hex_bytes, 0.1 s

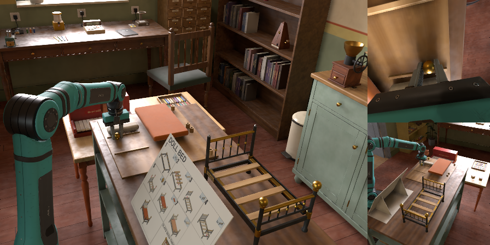R -277 862 1377, 0 100 0, -90 0 -44, 26. Base. Camera 889, 2 49 87, 100 -3 0

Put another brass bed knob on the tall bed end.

8067FB7B8800800800FE3800800800
